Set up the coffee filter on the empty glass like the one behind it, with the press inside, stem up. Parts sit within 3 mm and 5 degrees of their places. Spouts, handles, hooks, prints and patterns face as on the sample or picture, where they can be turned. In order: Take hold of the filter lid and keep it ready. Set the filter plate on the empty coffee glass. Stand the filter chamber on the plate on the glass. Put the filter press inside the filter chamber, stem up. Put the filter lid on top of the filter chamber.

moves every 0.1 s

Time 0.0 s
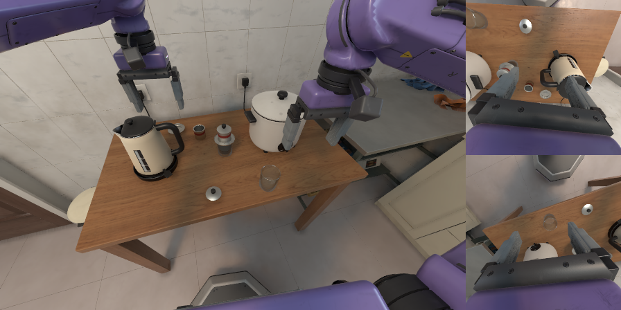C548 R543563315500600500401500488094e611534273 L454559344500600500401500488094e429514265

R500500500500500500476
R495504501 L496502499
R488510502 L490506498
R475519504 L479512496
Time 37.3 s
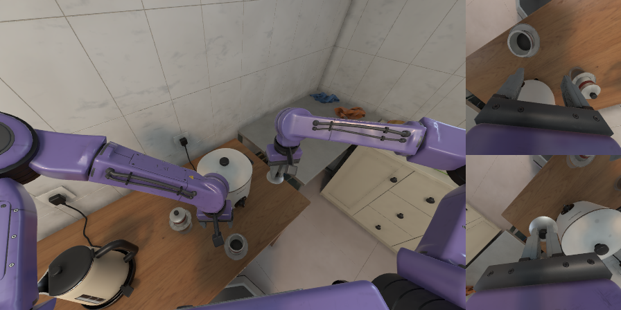C548 R538618332500600500401500488016e610552290 L485642300501600500400501500075e418541288

L435477540500510501500e438505472
L434479541500510501500e443508471
L433480541499510501500e449510471
L433481541499510501500e454512471
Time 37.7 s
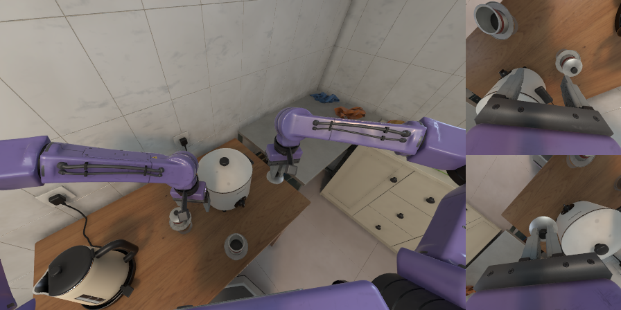C548 R538617332500600500401500488016e610552290 L468635311501600500400501509075e400543279

L433482541500510501500e460513472
L433482541500510501500e466512474
L432482541500511501500e471513477
L432481541500511501500e477512481
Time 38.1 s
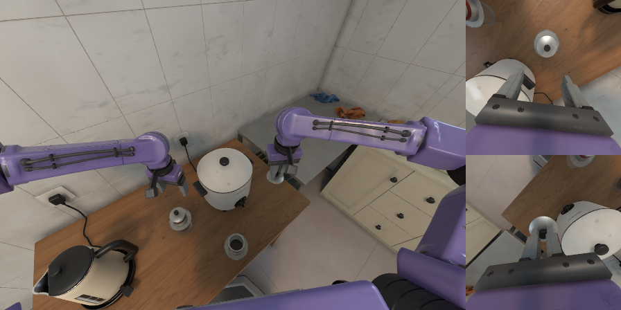C548 R538617332500600500401500488016e610552290 L446629325501600500402500521075e388547271

L433482541500511501500e481512485
L433481541500510501500e486511489
L434481541500510501500
L436482539500509501500
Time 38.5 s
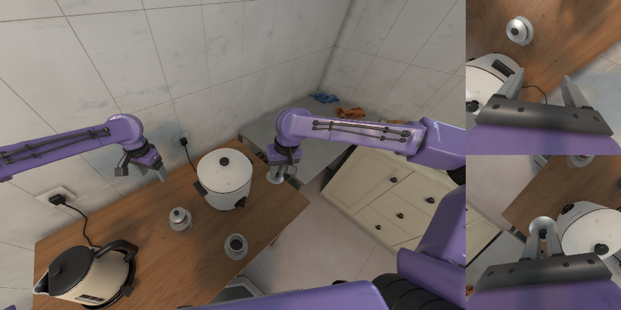C548 R538618332500600500401500488016e610552290 L427623337500600500405500532075e383550267

L442483535500508500500
L453486529500507500500
L465490521
L479494513
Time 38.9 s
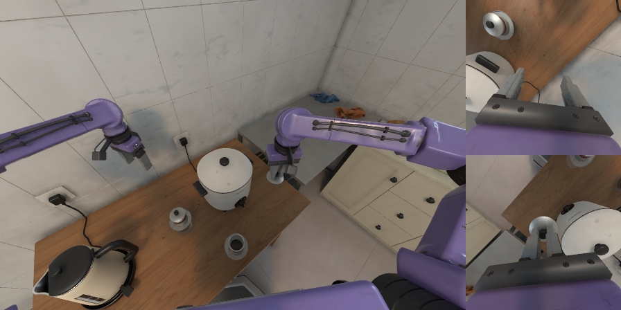C548 R538618332500600500401500488016e610552290 L412619346501600499408501539075e383552268

L489497507501501501500
hold
hold
hold
hold
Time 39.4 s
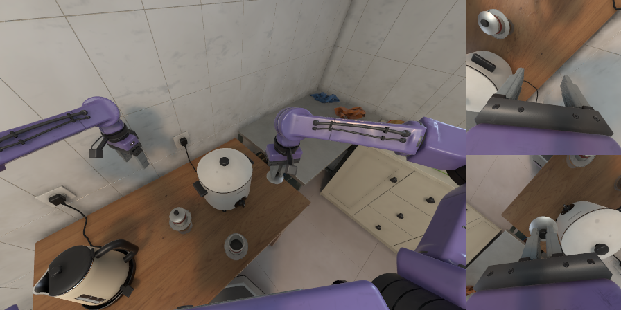C548 R538617332500600500401500488016e610552290 L410619347500600500408500539075e383552268

B500500497
B500500489
B500500476
L502499500 B500500461
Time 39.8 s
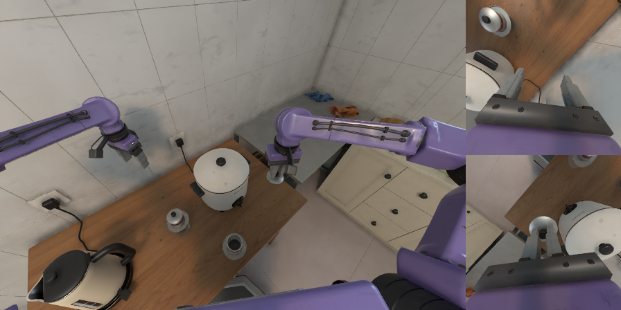C548 R538617332500600500401500488016e611552290 L411619347500600500408500539075e384552268

R503500500 B500500449
L503499501 B500500439
B500500431
B500500424
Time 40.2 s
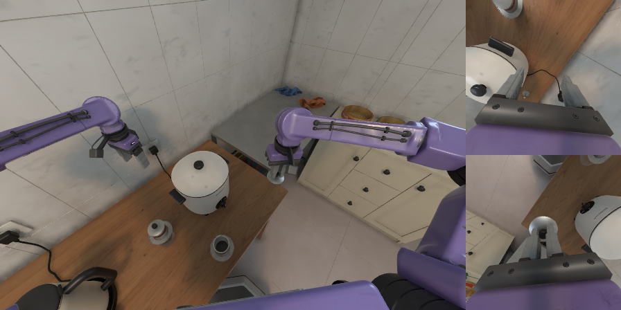C548 R538618332500600500401500488016e608552292 L411619347500600500408500539075e382552265

L501500500 B500500419
R501500499 L501500500500501500500 B499500417
B499500417
B499500419
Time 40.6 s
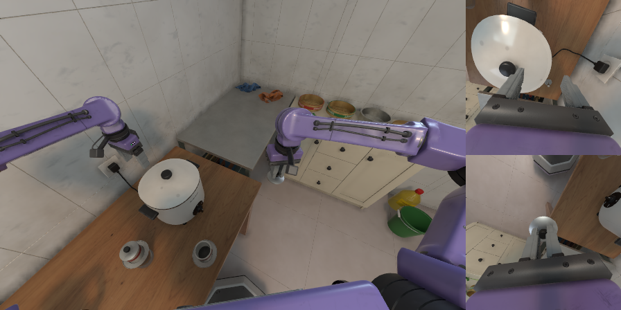C548 R539618332500600500401500488016e608552293 L411619347500600500408500540075e382552265

L500499499500500500500 B499500422
B499500430
B499500438
R499499500 B499500449
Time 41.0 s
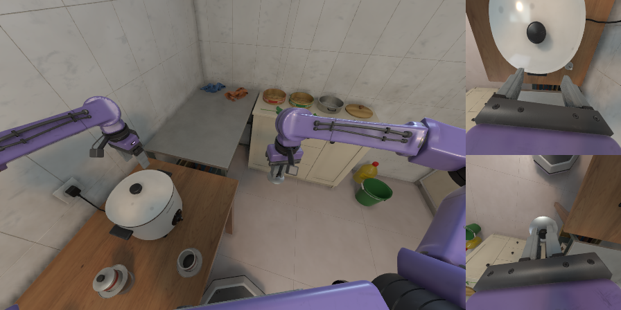C548 R539618332500600500401500488016e610552289 L411619347500600500408500540075e383552268

B499500461
R498499500 L498500499 B499499474
B500499488
R497500500 L497500498 B506499501
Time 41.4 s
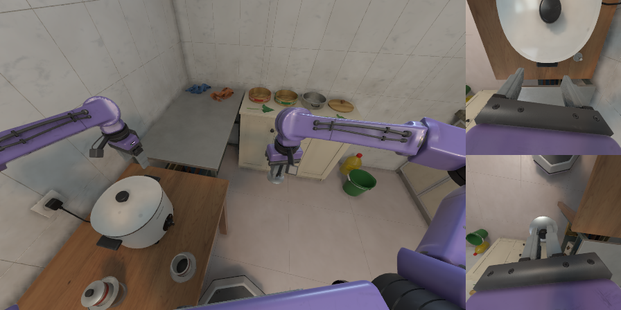C548 R538617332500600500401500488016e610552290 L411618347500600500408500540075e383552268

B520500514
B537500528
B550502542
L497505506 B557503548
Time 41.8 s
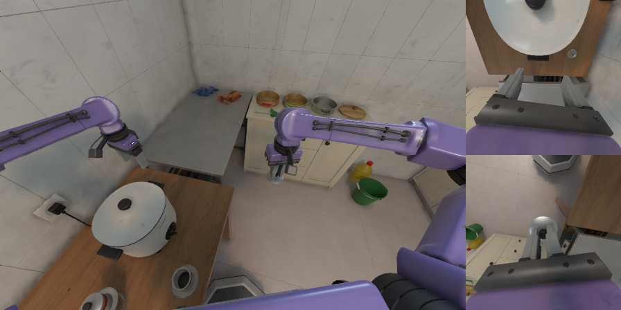C548 R538617333500600501401500488016e609552291 L410618347500600501408499540075e382552269

R497502505 B558503548
L497501499500499500500 B551503541
L500498496 B538502532
L502497496 B520502520
